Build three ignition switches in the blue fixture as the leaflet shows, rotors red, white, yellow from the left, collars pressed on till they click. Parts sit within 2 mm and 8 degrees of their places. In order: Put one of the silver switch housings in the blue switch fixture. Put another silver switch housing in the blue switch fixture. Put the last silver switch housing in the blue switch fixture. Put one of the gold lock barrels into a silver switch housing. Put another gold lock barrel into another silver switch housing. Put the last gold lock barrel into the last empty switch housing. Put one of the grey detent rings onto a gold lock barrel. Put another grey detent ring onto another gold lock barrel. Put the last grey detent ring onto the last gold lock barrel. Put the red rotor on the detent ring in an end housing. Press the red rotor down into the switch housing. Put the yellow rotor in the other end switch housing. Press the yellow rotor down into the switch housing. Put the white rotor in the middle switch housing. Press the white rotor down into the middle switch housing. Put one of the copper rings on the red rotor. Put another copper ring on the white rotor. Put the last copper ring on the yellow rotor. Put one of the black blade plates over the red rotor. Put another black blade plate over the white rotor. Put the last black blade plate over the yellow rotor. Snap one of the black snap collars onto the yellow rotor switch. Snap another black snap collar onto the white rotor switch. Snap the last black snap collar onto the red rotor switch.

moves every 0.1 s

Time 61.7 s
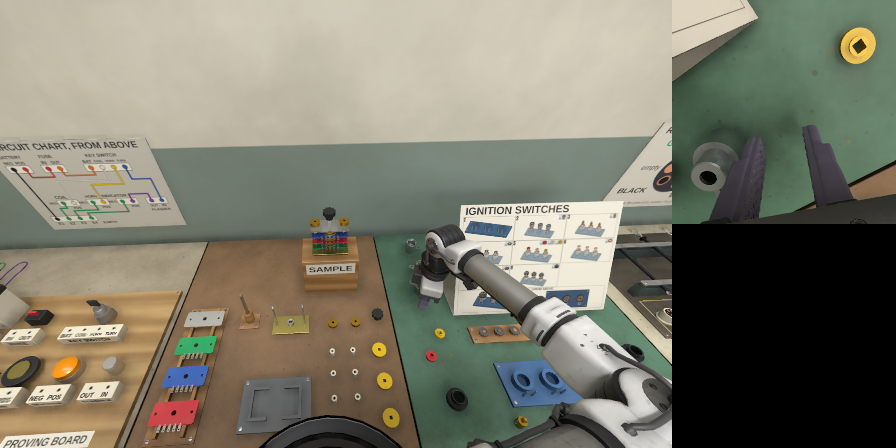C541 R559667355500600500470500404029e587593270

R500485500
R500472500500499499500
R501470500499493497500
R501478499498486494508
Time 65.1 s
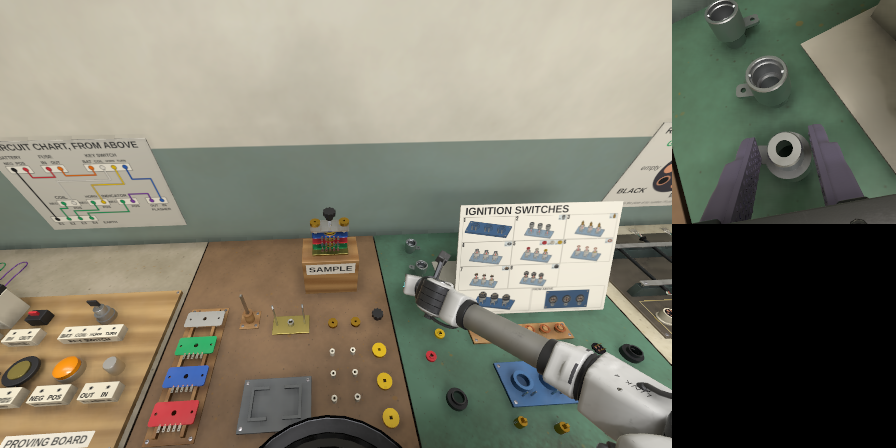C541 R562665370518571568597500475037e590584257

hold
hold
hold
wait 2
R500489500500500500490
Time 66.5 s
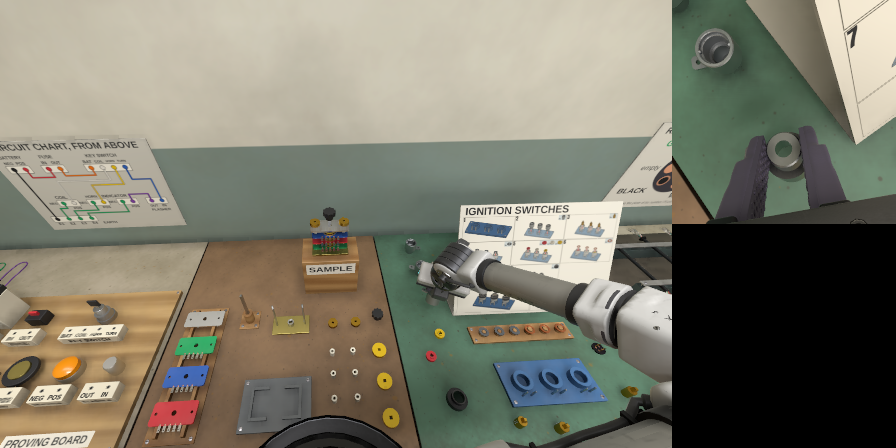C541 R568658357514593534592500461024e586558263

R512505470474509512500
R511505470474509513500
R510504469475509513500
R509504469476509514500
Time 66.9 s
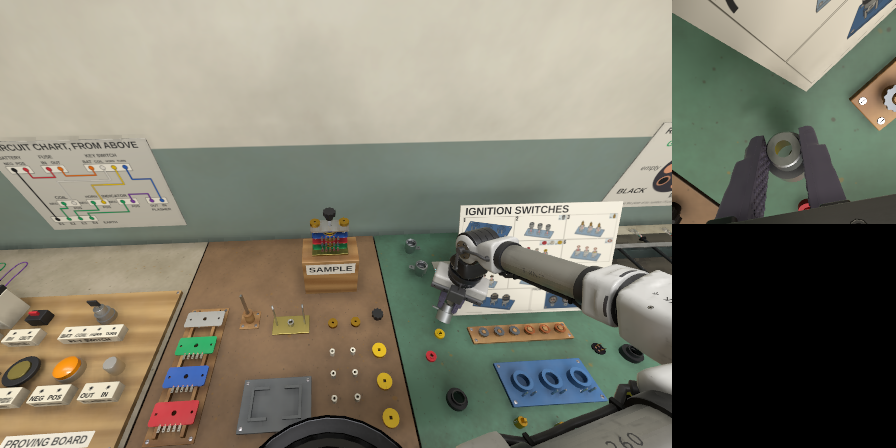C541 R573660344499600499586500450024e585557266

R509503470476509515500
R510503470476509516500
R510502470477509516500
R509501471478509517500
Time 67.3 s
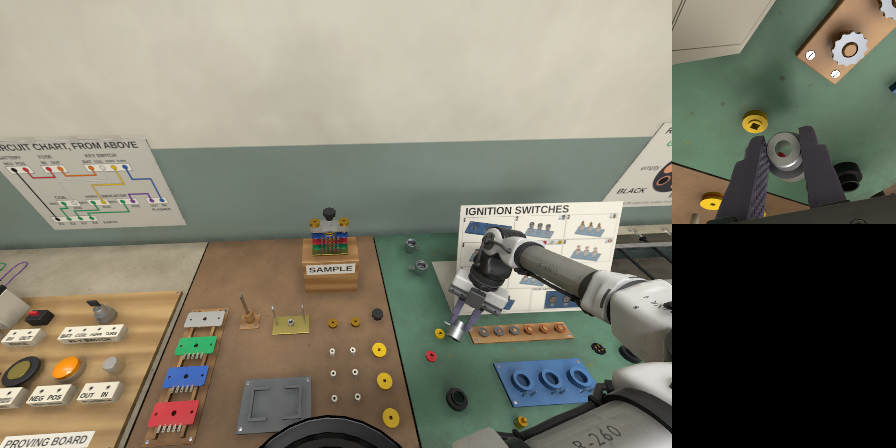C541 R576660332476592469579500439024e586565269

R508500472478508517500
R508502475480508517500
R507504478484507515500
R505508486489504510500
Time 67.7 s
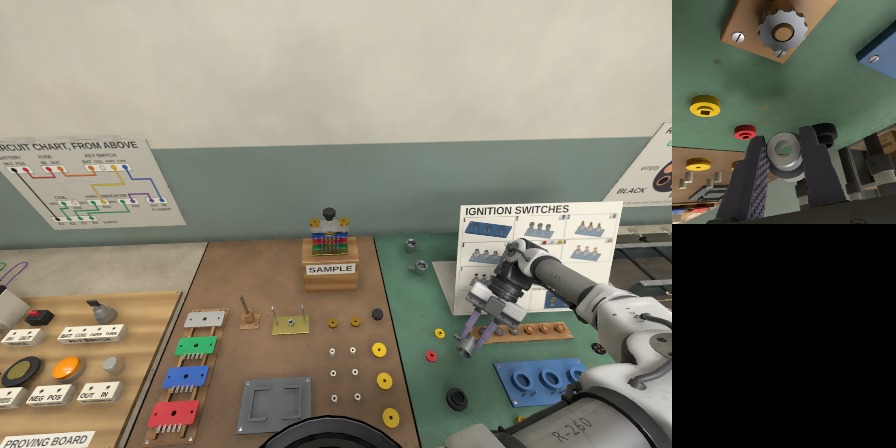C541 R579661323452574452572501431024e587575273

R503512492494502505500
R500515497
R500516499
R500517500
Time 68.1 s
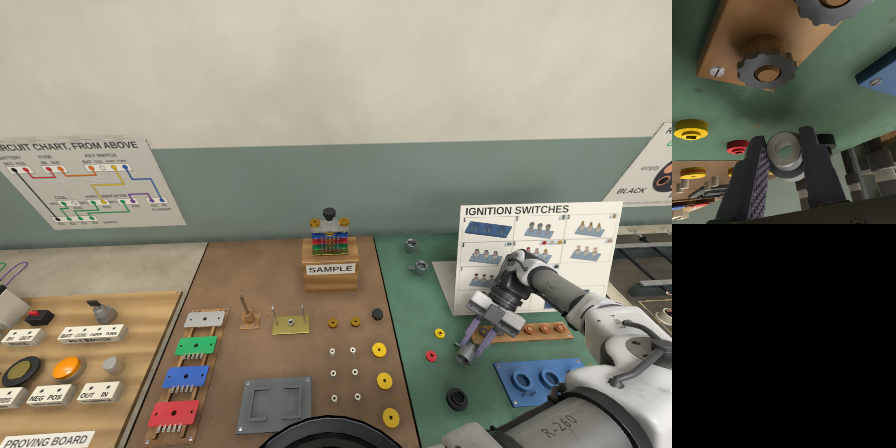C541 R580666322450571450571500430024e586581275

R500515500
R500510500
R500504500500500500514
hold
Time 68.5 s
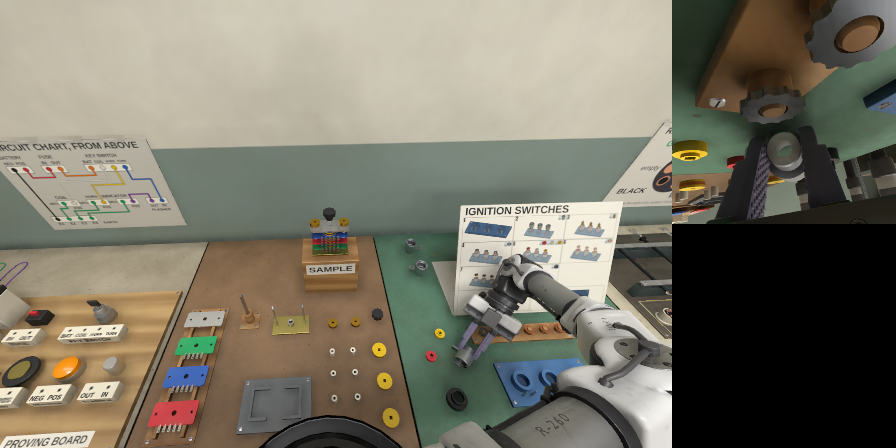C541 R580671322450571450571500430024e586584276

hold
hold
hold
hold
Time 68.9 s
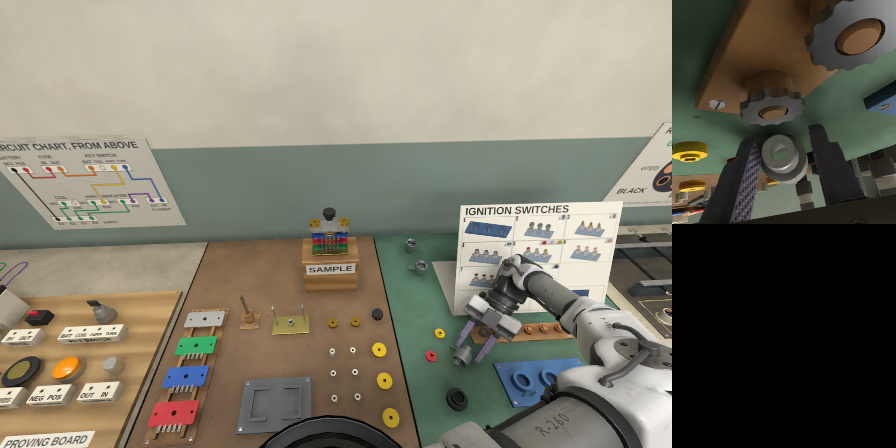C541 R580671322450571450571500430038e586584276

hold
hold
R507491507
R512482512501500499500
R511480511504500496500
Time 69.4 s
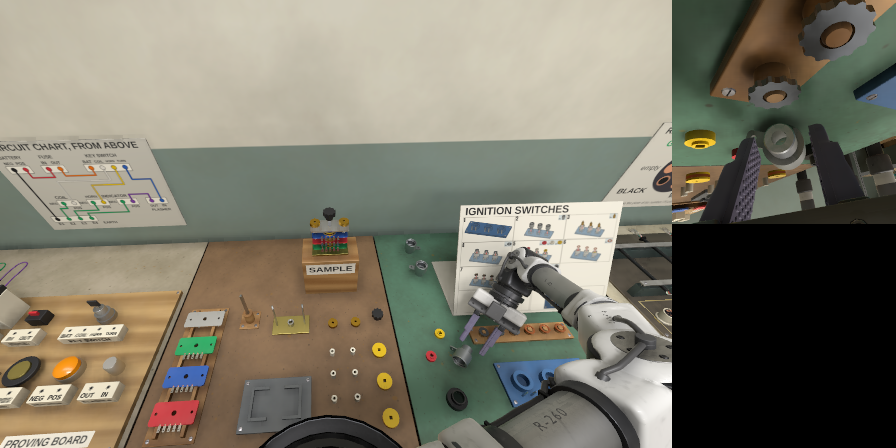C541 R583666325451572451571500430038e585583277

R505485505507500493512
R499489499512500487500e507464472
R495491494517500483500
R492492491519500481500
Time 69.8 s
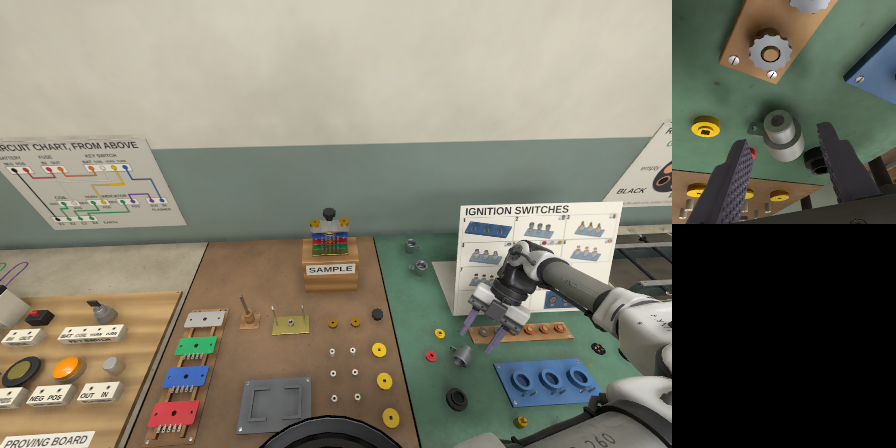C541 R582662324466588465572500430050e588571268

R492492491520500480500
R492491491520500480500
R492491491520500481500e496473453
R492492492517500485500e498491456
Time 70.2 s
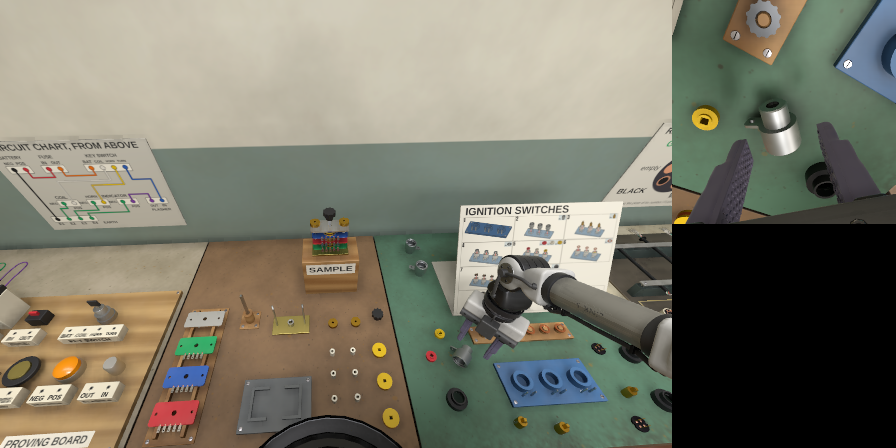C541 R579659321490599488572499430050e587555249

R494493495513500489500e500503464
R497496498507501494500
hold
hold
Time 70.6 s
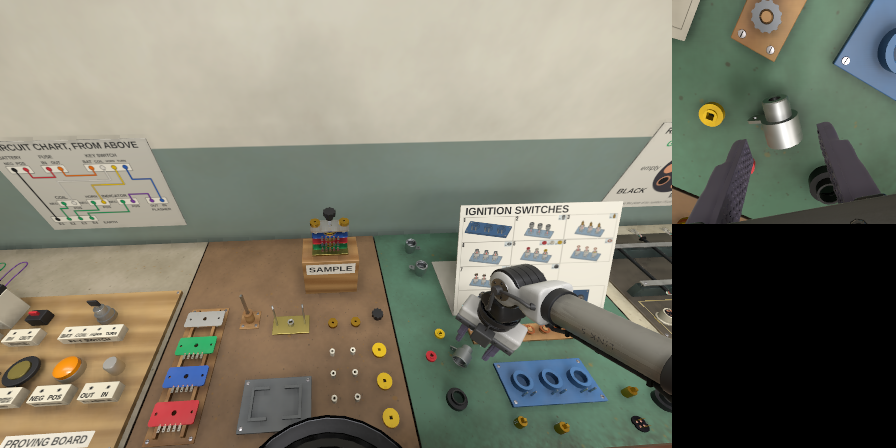C541 R577657320500600501571501430050e587555240

hold
hold
R497500496504500495500e500504488
R493500493509500490500e499506477
R489500490513500487500e497502472
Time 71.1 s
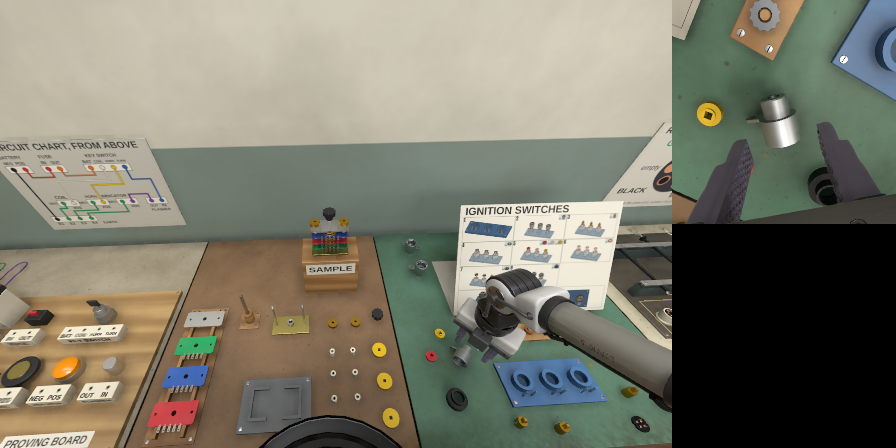C541 R576657318506600506571500430050e587556235

R488500490514500485500e496499475
R488499489515500485500
R488500490515501485500
R491504493513501487500
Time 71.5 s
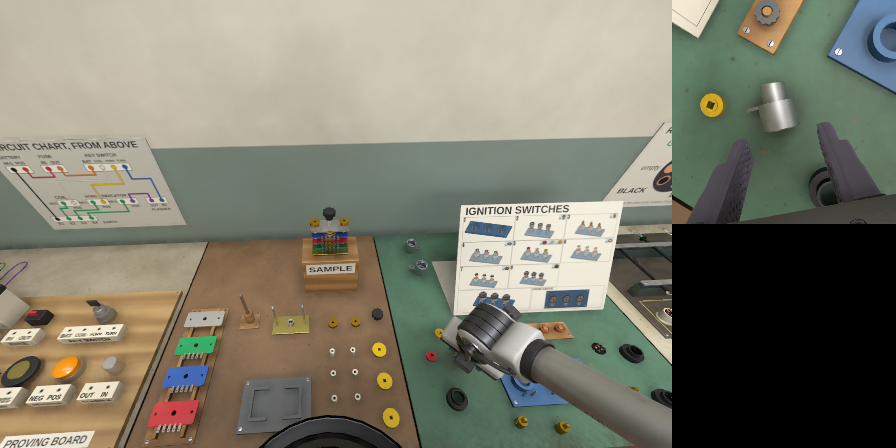C541 R571657314526593526571500429050e585558225

R496511498511500489500
R504519505507500493500
R509525509
R510524510
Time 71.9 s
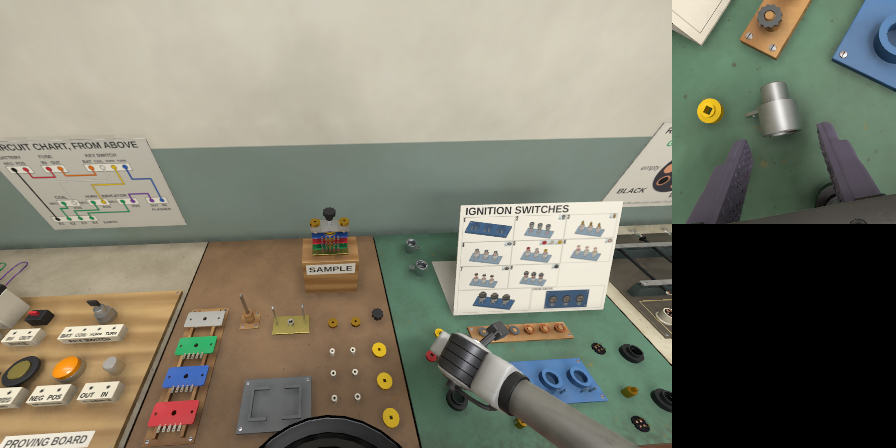C541 R571662315535587535570500429050e587569224

R508520508
R507515506
R505513505500500500479
R503508503
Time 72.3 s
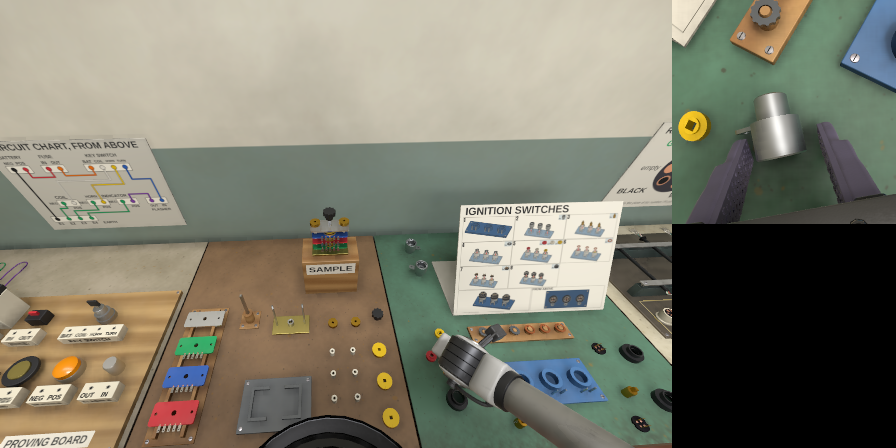C541 R574671318535587535570500429050e588574227

hold
hold
hold
hold
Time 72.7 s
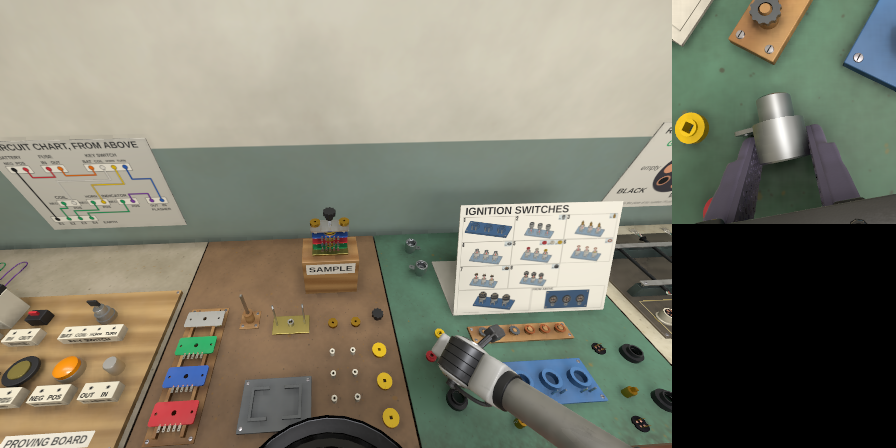C541 R574671318535587535570500429035e588575227

hold
R501500500500500500492
hold
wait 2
R499489500
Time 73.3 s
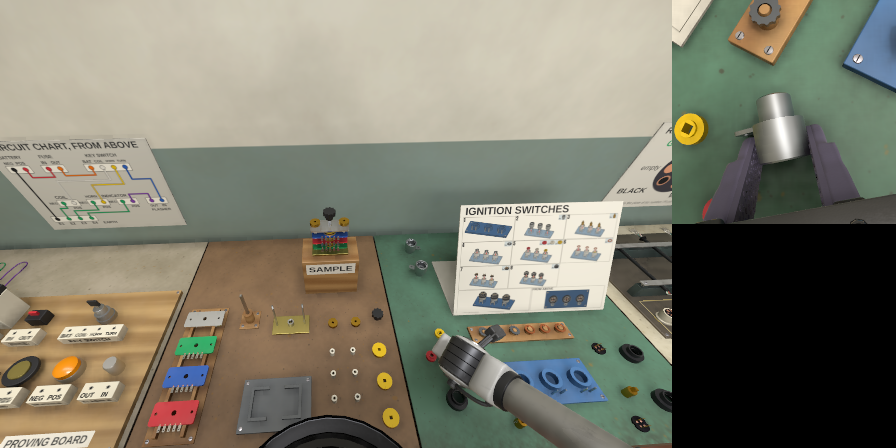C541 R575671318535587535571500429035e588575227

R499478500
R500474500497502503500e497476501
R501478499494504506500e497474505
R501488499490507511500
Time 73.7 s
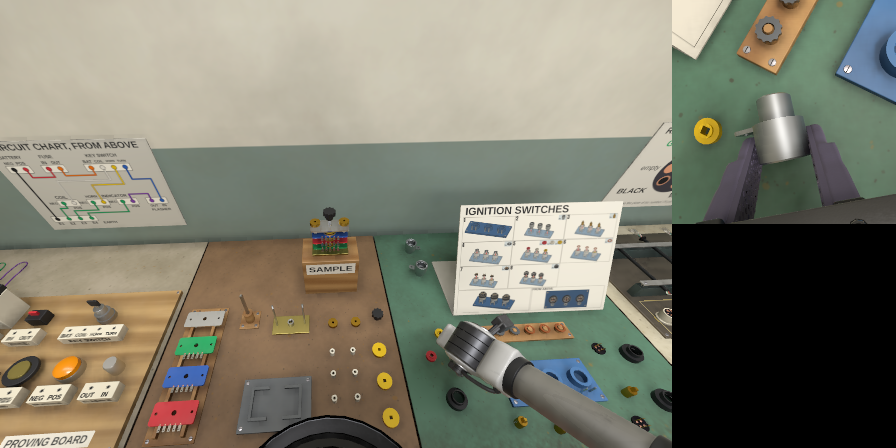C541 R575664318534588532569500428035e587566228

R500496499487510515500
R500500499486512519500
R500500499486512520500
R500500499487512521500
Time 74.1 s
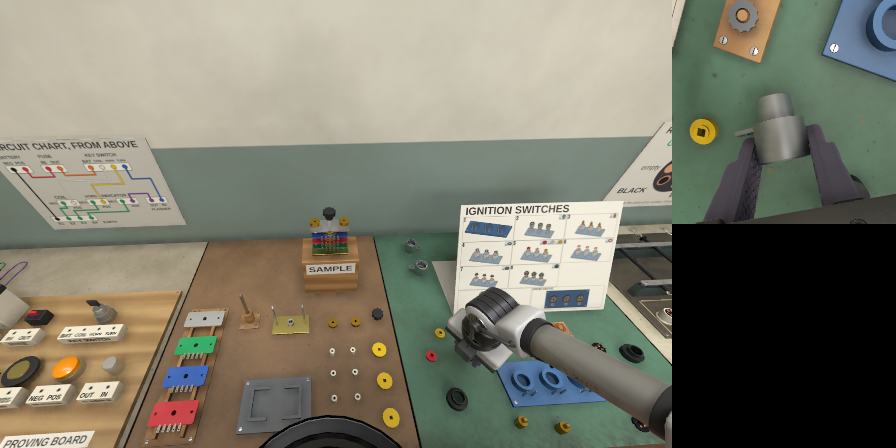C541 R575662317516598512558500419035e588560235

R498500499487513522500
R498499499488513522500
R498498500489512523500
R498498500490512523500
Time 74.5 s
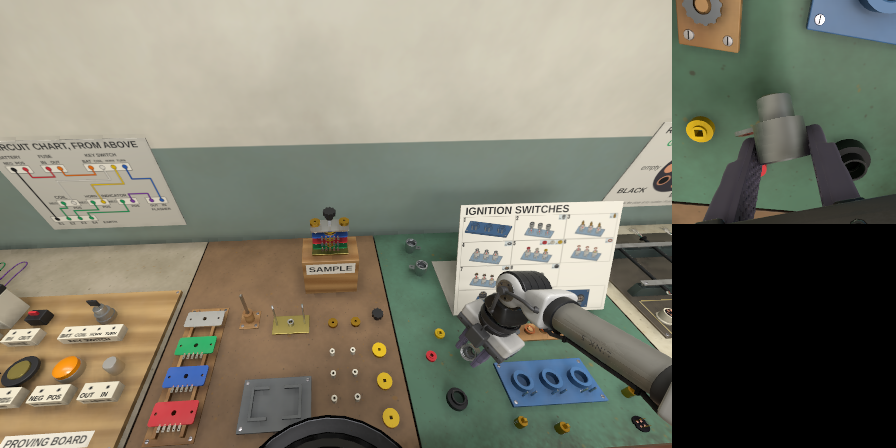C541 R575662317483598492541500409035e589566239

R498498501491512524500
R498497501492512524500
R499497502494512524500
R499496502495512524500
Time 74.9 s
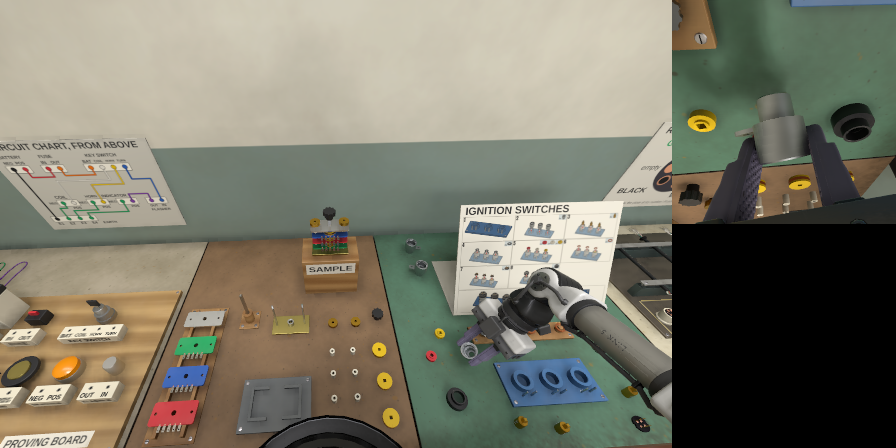C541 R574661317454588487527500404035e591577241

R500496503495512524500
R500496503496512524500
R500496504497512524500
R500499503498510521500
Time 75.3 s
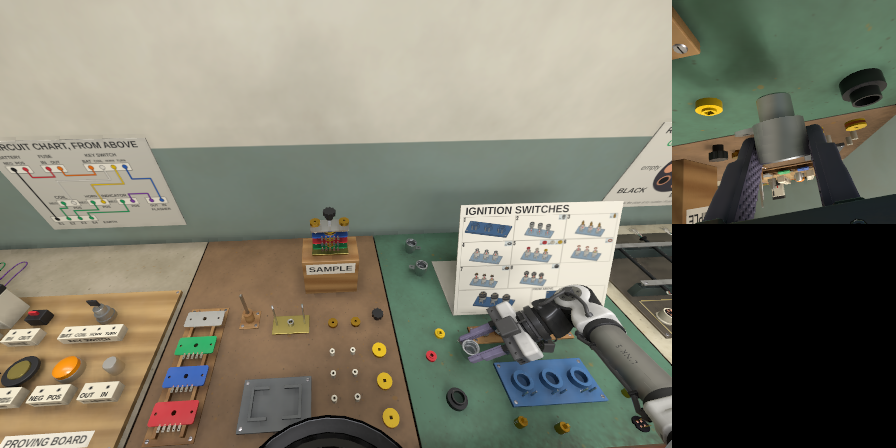C541 R574659319423563494508500400035e590590243

R501503503499508516500
R500509502500505509500
R500512501500502504500
R500514500
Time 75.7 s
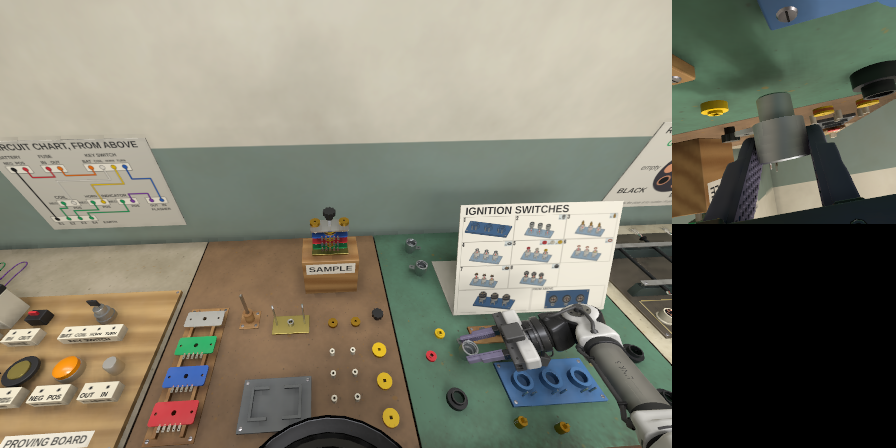C541 R574661320414550500500500400035e589598244

R500513500500500500500
R500508500
R500503500500500500515
hold
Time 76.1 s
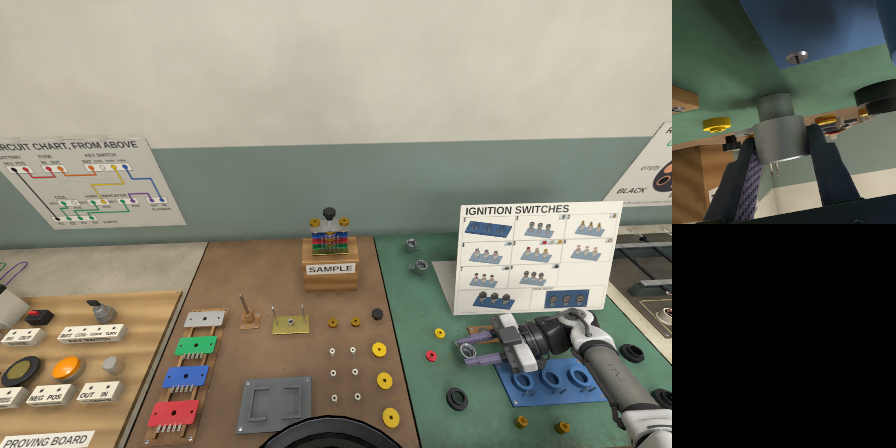C541 R574665320413550500500500400035e589600245

hold
hold
hold
hold
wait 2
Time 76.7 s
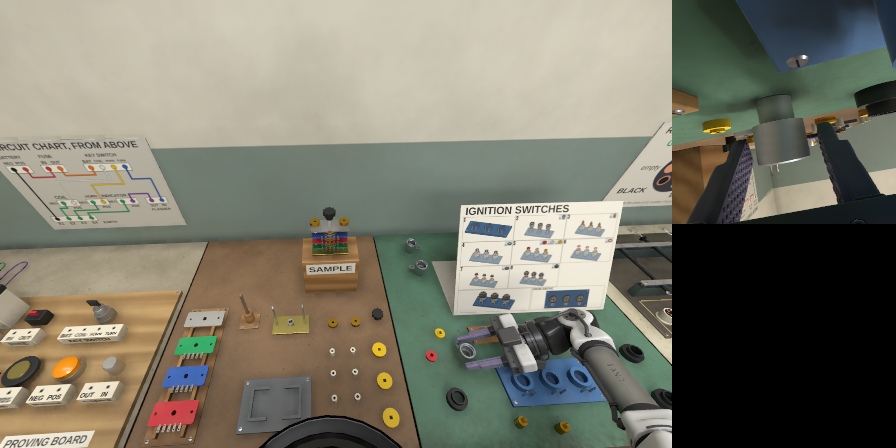C541 R574665320413550500500500400050e589600245

R511493500
R522487500500500499500
R524485500500500496500
R517488500500500492500
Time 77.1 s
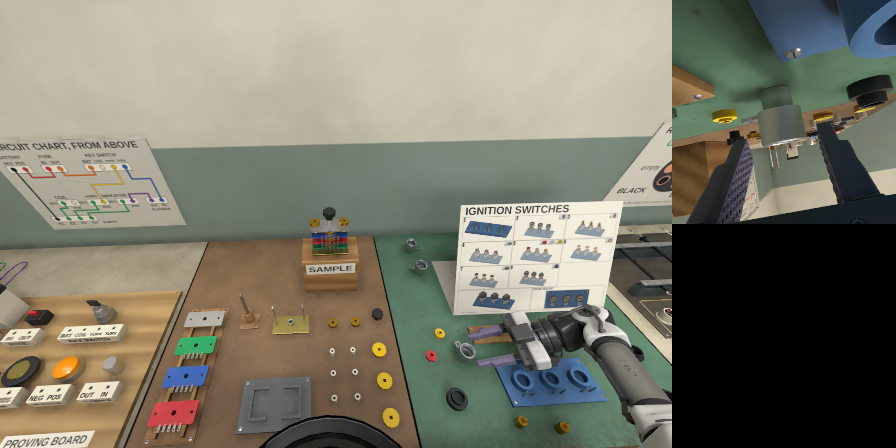C541 R581661320414552500500500400050e589598247

R507492500500500485500
R499496500500500479500e503467481
R494498500500500476500e502463479
R493498500500500475500e501462483
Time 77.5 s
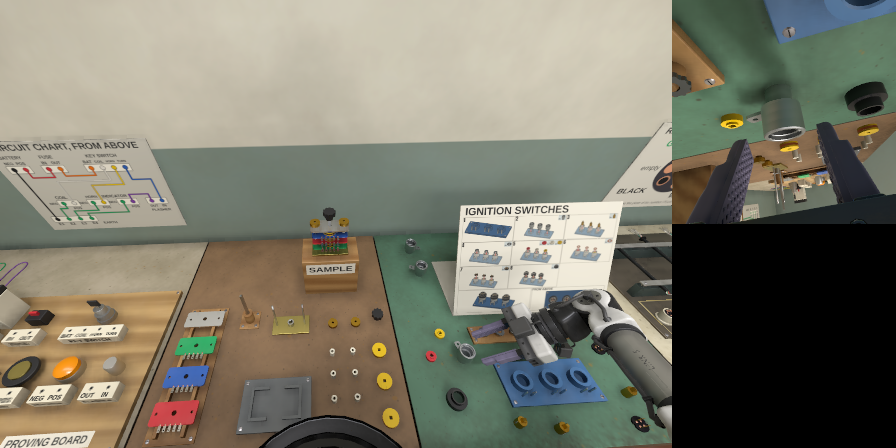C541 R581659320431572500500500400050e590586241

R493498500500500475500e499461486
R494497500500501475500
R494497500500501476500
R495496501500500476500
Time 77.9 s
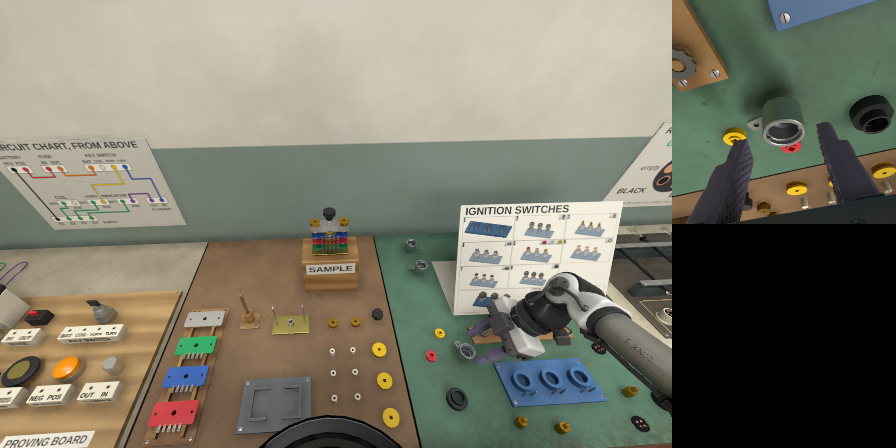C541 R579658320459591500499500400050e590571237

R495495501500500475500
R495495501500500476500
R495495500500500479500e494473508
R496496500500500483500e497487506
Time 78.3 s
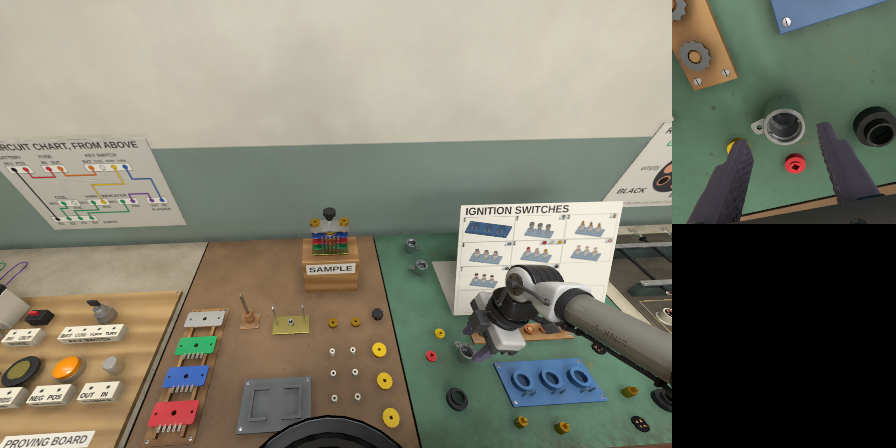C541 R577657320488599500500500400050e587556240

R498498500500500490500e499496503
hold
hold
hold
hold
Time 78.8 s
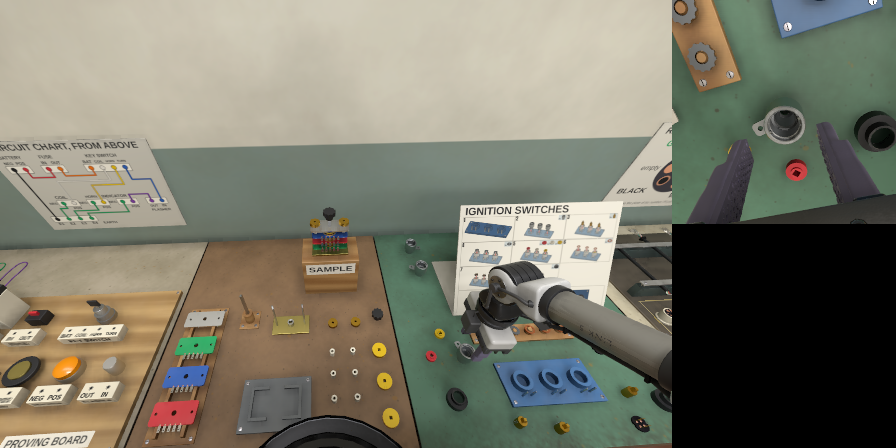C541 R576656320500600500500500400050e587555240

hold
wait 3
R501501499500513500500
R501502499500526500500
R501503500500538500500
